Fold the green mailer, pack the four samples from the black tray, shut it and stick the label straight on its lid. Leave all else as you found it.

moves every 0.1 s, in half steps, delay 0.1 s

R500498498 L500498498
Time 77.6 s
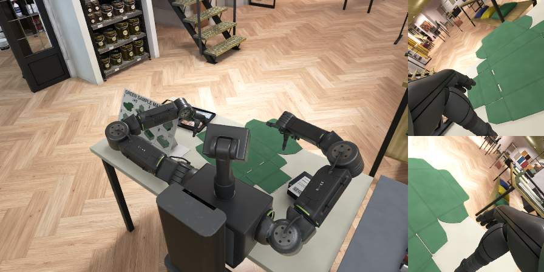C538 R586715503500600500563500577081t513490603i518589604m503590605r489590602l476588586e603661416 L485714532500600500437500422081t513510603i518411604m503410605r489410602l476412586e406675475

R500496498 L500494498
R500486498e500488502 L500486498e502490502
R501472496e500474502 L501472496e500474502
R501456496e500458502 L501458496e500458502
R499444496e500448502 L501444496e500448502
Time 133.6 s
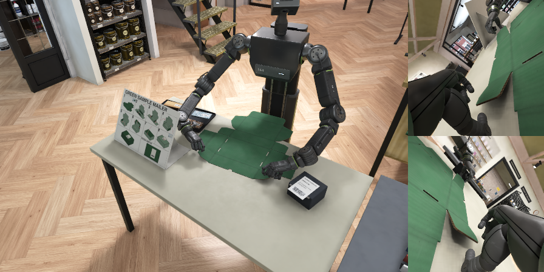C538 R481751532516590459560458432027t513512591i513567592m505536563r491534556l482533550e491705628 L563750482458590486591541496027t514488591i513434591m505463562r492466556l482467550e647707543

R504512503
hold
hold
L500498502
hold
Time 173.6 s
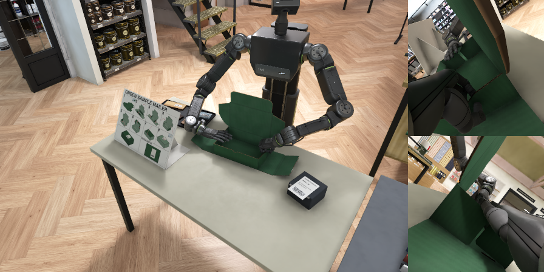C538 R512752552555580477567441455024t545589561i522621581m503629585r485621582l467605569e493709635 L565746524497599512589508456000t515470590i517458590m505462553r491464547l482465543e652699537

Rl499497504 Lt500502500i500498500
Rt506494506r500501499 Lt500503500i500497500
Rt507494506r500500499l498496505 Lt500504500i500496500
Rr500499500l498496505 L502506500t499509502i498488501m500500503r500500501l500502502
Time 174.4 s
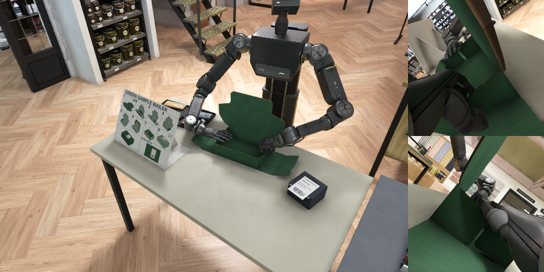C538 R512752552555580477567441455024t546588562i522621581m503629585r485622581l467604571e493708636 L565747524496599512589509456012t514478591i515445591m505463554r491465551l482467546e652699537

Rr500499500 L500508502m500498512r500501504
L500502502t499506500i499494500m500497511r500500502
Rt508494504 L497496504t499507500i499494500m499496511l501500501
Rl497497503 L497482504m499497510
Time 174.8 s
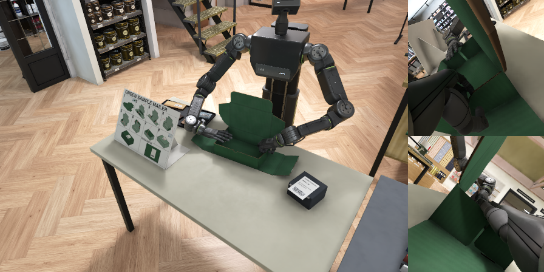C538 R512752552555580477567441455025t545587564i522621581m503629585r486621584l467602573e493708636 L566746523496599512590509456012t514479591i514442591m506465560r491466555l481467549e652699537

Rt508494504 L499464504500500500500t500501500i500499500m499496509
L509450493499498506500t499504500i499495500m500498506l500500501
R504522503t507493505r499502496l497497503 L520442477498492514500t499509503i499490503m500500499
Rr499502496 L542450452494486525500t499514509i499485510m500501496
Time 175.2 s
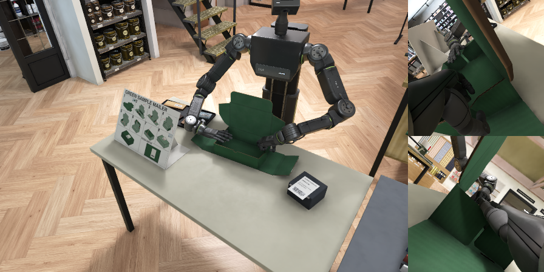C538 R512752552555580476567440455025t547587562i522621581m503629585r486620584l467603572e493709636 L566742524496599512589509456022t514484591i514437592m505462570r492466555l482467549e654697537

Rr499503495 L560462431492478537500t500515512i500485513m500502494
Rt507494504r499503495l498497503 L577472414490474547500t501511511m500501494
Rr499502495 L587480403489470553500
L592484400489468555500t500501502
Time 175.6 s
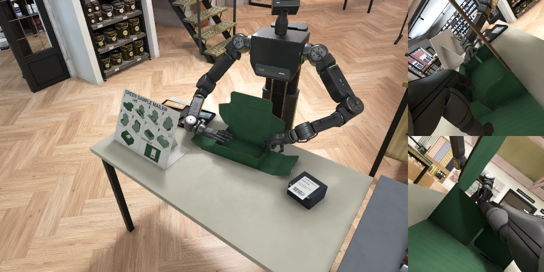C538 R512752551555580476567441455026t546587564i522621581m503629585r485621584l466603571e493708636 L571735516481598508591521463045t513499601i512419603m505463566r492466555l482467550e665695539

Rr500501497 L590488401487468553500t499500500
Rt506495503r501500500 L579492414488472547500
Rr501499503 L562494433490478537500e521516532
R501522504 L540496456494484525500t500501500
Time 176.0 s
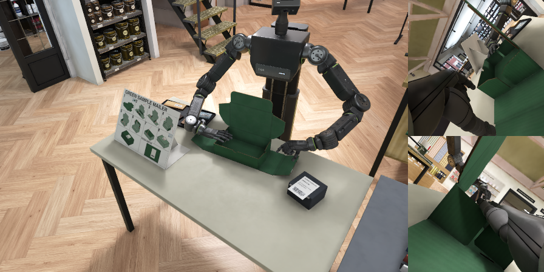C538 R512752552555580477567441455026t546586564i522621581m503629585r485623579l466604571e493708636 L586732499451587497585547477049t513502605i513418605m505463563r492466555l482467550e675697547

Rt507495503r500499501l498496504
Rt506496503
Rt505496503
Rt504497503r500501500
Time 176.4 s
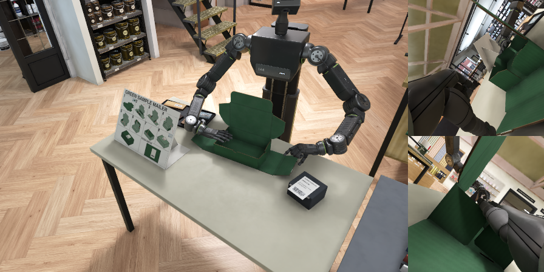C538 R512752552555580477567441455026t546587563i522621581m503629585r485621582l466603571e493708636 L590731493442581491581556481050t513503604i513418605m505463563r492466555l482467550e676698549

Rt503497503
hold
Rt503496503
R502522502t503496503r500501498
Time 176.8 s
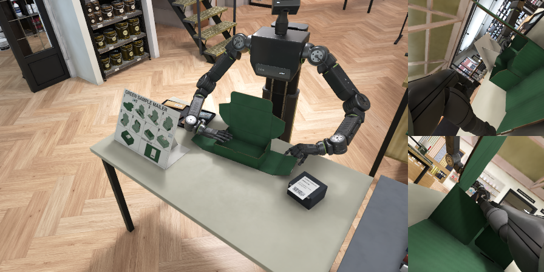C538 R512752552555580476567441455025t546587562i522621581m503629585r485622582l466603571e493708636 L591731493442581491581556481050t513503605i513418605m505463563r492466555l482467550e676698550

Rt503497503r500500499 L498500502
Rr500499500
R501522504t503497504r500500499
Rt501497504r499501498
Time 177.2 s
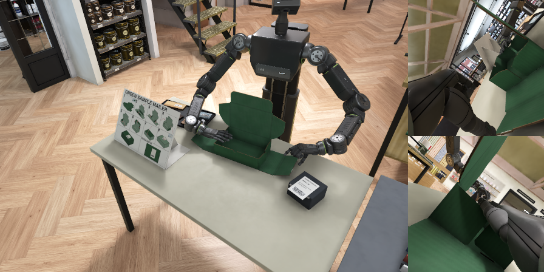C538 R512752552555580476567441455024t545588562i522621581m503629585r486621584l466603571e493708636 L591731493442581491581556481050t513503605i513418605m505463563r492466555l482467550e676698550

hold
R502522502r499502497
Rt503496504
Rr499502496
Rt502497504r499502496 Lt500501500i500499500m500500504r500500501
Rr499502496 Lt500503500i502496500m499497519r500501513l501502506
Rr499502495 Lt500506499i504494499m499478537r499491534l501499524
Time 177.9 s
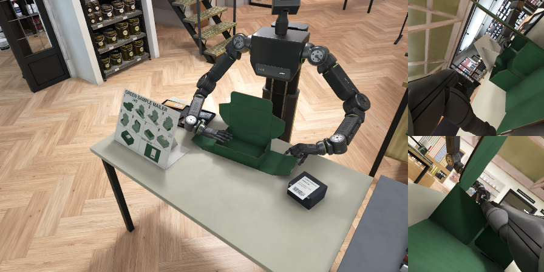C538 R512752552555580476567441455024t543588562i522621581m503629585r485621583l466603571e493708636 L591731493442581491581556481051t513504605i513418605m505463565r492466556l482467550e676698550

Rt501497504r499503494 Lt500506499i504494499m499457538r496460545l497478539
Rr499504493 Lm500451524r498449534l493453533
Rt500497504r501500500 Li501497499m499470508r499453514l493447513
Rt500497504r501498503 Lm499483500r501478501l498467499
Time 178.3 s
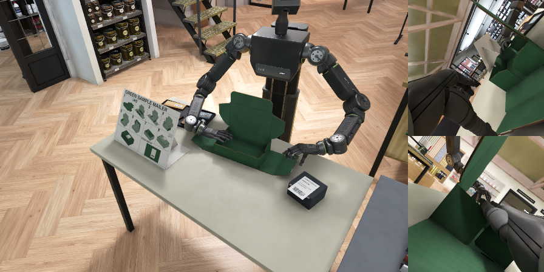C538 R512752552555580476567441455024t543588562i522621581m503629585r484624577l466603571e493708636 L591731493442581491581556481081t512510603i517412604m504421606r489428604l477438592e676698550

Rr501497505 Lr501489498l500485494
L496504499t500497501i500503501m500502499r500501499l501500500
Rt501498504 L498516500502500502500t500493501i500505501m500503499r500503499
Rt502497504 L498532500501498504500m500504499
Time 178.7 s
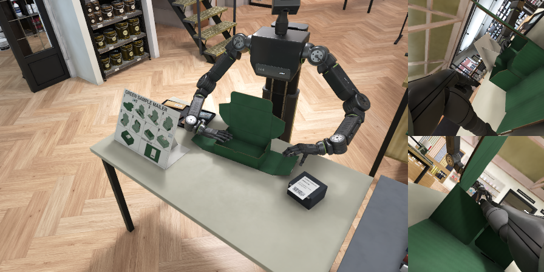C538 R512752552555580476567441455024t541588562i522621581m503629585r485622581l466603571e493708636 L591731493442581491581556481081t512509604i517412605m503414606r490414602l477417588e676698550

Rt500498504l499497504 L500552498503498509500t500497501i500503501m500499500r500503500
L500568498502496512500t500491501i500504501m500503500
Rt499498504 L496574501504496515500t500499500i500503500
L489568506504496515500t500490501i500505501m500504500
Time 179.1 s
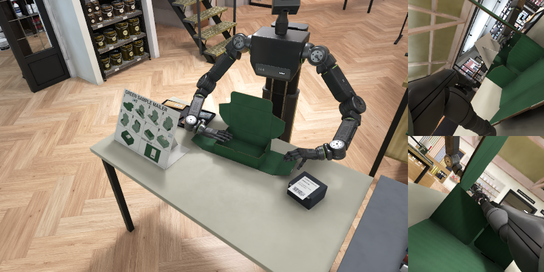C538 R512752552555580476567441456023t541589562i522621581m503629585r485622582l467605570e493708636 L591739493438578491578560483071t512501605i517418606m503416605r490418602l477418589e673703551

Rl498494506 L475548514502496512500t501481500i500509501m500506500
L464528520502498511500t500503499i500499499m500500501
L455512527m500499500e490516511
Rl497497503 L453500529
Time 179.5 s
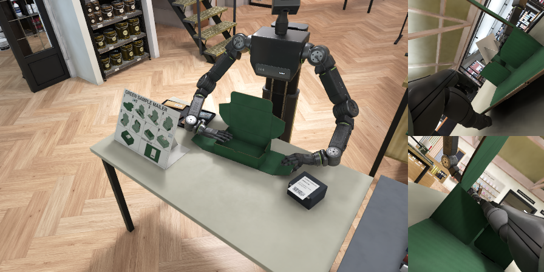C538 R512752552555580476567440456023t540589562i522621581m503629585r485622582l467602573e493709636 L587746496432573491574566485059t513493606i517423606m503420606r490418602l477418589e668709554

L451494528
L451490528500502500500t501502500
Rl497497503 L446490532500506500500t504498501
R500522500 L442488533502508502500t507497502
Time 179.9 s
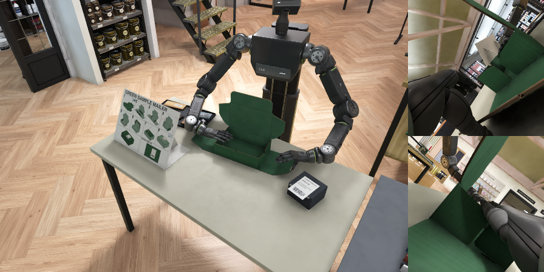C538 R512752552555580476567441456023t540589563i522621581m503629585r485622582l466603571e493709636 L582744499432573491574566485075t506506603i517419605m503419605r490418602l477418589e668709555

R498524500 L440484532502510502500t511495502
R498526500 L442480533502512502500t513494502
Rt503497503 L451466526500512500500t510495502
Rl498496504 L457454525499514496500t507496501
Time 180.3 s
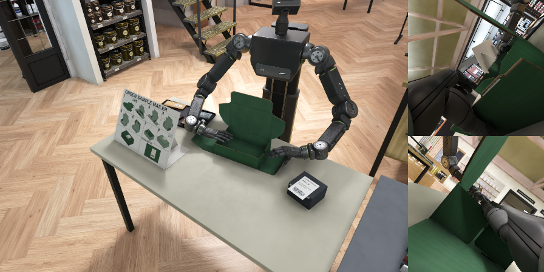C538 R512752552555580476567440456023t538589563i522621581m503629585r485622582l466604570e493709636 L574741504433574495573565480075t512506604i517419605m503419605r490418602l477418589e666709554

L455448527497516491500t506493502
Rl498495505 L450448530498518489500t506491502e492472462
Rt505497503 L443450535498520489500t505491502
L441454539496520489500t504490502
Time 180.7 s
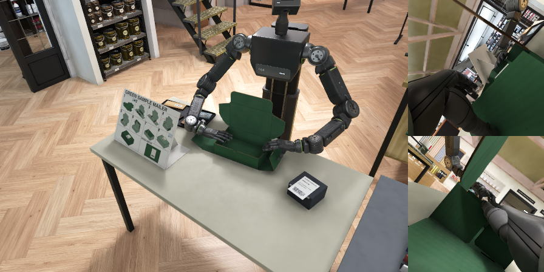C538 R512752552555580476567441456023t538589563i522621581m503629585r485622582l467603571e493709636 L568733508436577499574562473075t514506604i517419605m503418605r490418602l477418589e666707550

Rl498495505 L436462542496520489500
Rt504498502 L434470544498520489500t503491501
Rl498496505 L432482543497518491500t503491501
L434492542499514494500t502492501
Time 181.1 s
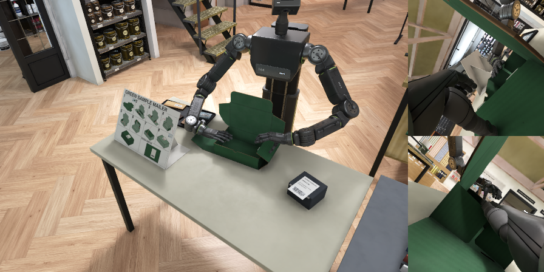C538 R512753552555580476567441456023t539589562i522621581m503629585r485622582l466603571e493709636 L559727515441581504574556463071t515502605i517419605m503418605r490418602l477418589e662703545

R502522502t504497503l498495506 L441502537499510496500
Rl498494506 L450510530499506496500t501498500
Rt505497503l497493507 L460512522t501500500
L471510513t500502499
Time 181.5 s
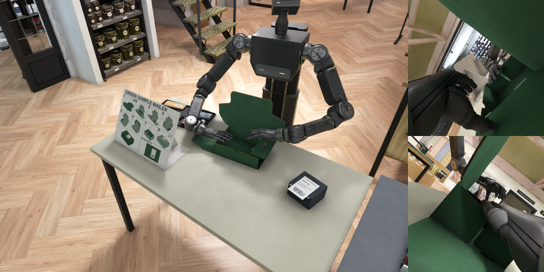C538 R512752552554580475567441456023t538590562i522621581m503629585r485622582l467604571e493709636 L551727520444582506574553459066t515497605i517419605m503418605r490418602l477418589e655704542

Rt506497503 L487504506t499503499
L507498495501498504500t499504499
Rt506496503 L534486477504492511500t499504500
L562478458507486517500t499504500e554496519
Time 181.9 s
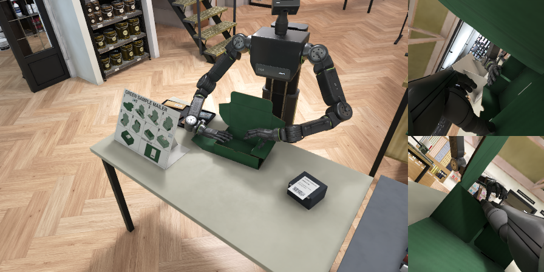C538 R512752552555580475567441456023t540590562i522621581m503629585r485622582l467603572e493709636 L549727521443582506574554459068t514499605i517419605m503418605r490418602l477418589e654704542

L589478440510480522500t499504500e568496528
Rt507496503 L610486427512476524500e573498537
Rl496496504 L623496419510472524500t498502499e570504544
L628506416508472524500e561506545
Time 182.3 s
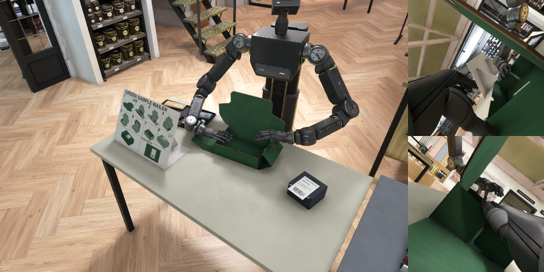C538 R512752552555580475567441456023t538589562i522621581m503629585r485622582l467603572e493709636 L560724514435576504571562468072t513503605i517419605m503418605r490418602l477418589e663704546

L628520416507472519500t499501500e550506541
L621528421506474515500e537504533
Rl497495505 L602532434502478511500t500499500e526502525
Rt507496502 L580528448501484506500
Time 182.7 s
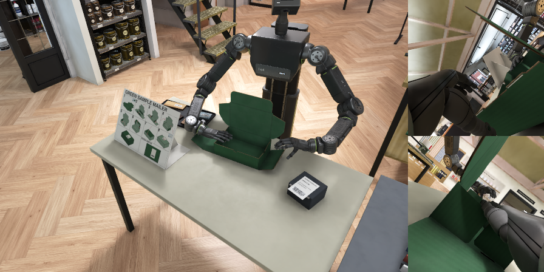C538 R512752552555580475567441456023t539589562i522621581m503629585r485622582l466604571e493709636 L580726501427568498567571481074t512505604i517419605m503418605r490418602l477418589e671705552

L550520468500490502500
Rl497495505 L525510482500494500500
Rt507497502 L507504493
Rt508497502
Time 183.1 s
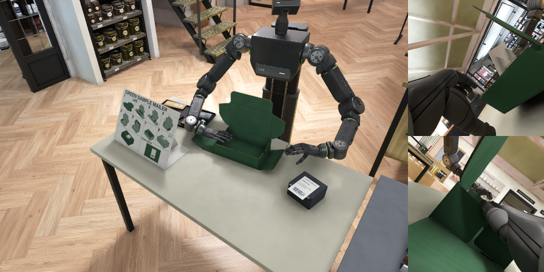C538 R512752552555580475567441456023t538589562i522621581m503629585r485622582l466603571e493709636 L590729494425566493567573486072t512503604i517419605m503418605r490418602l477418589e673705554

Rt506497502
Rt506497502
hold
Rt505498502 L503510496
Rt506497502 L509522493500500498500
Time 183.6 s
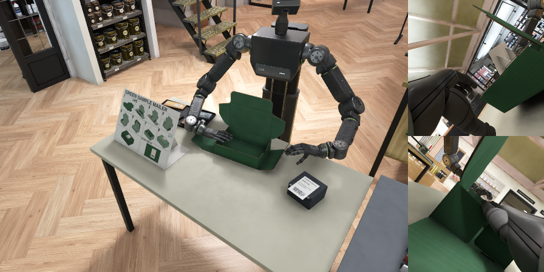C538 R512752552555580475567441456023t538589562i522621581m503629585r485622582l466603571e493709636 L590729494426566492567573486072t512503604i517419605m503418605r490418602l477418589e673705554

Rt505498502 L512548492
L507572493
Rt505498502l497494506 L491580503500502500500
L471572515500504500500
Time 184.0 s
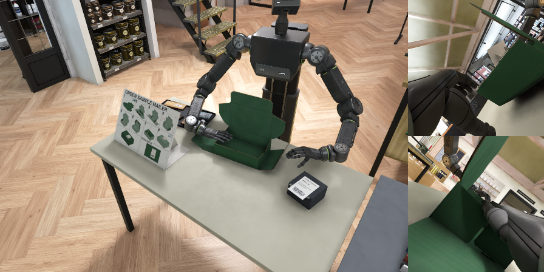C538 R512752552555580475567441456023t538590562i522621581m503629585r485622582l466603571e493709636 L592735493426567492567573486072t512503604i517419605m503418605r490418602l477418589e671707554

L448550530500506500500
L430528543500510500500e473518506
L421510550500512500500
Rt505497503 L418496551500516502500t500497500i500502500m500501500r500501500l500501501
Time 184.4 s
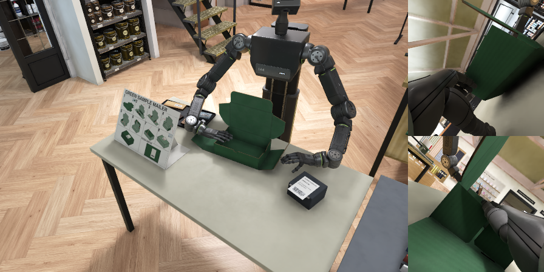C538 R512753552554580475567441456022t538590562i522621581m503629585r485622582l466603571e493709636 L588744496425566494566573485072t512503604i517419605m503418605r490418602l477418589e665711555

L421486550501518504500t500495501r500503500l500502501
L425478546503522507500t501487501i501507501m500503500
L432474543503524507500t500499500i501501500
Rt506496503 L438472540503526507500t500501500i502501500m500501500
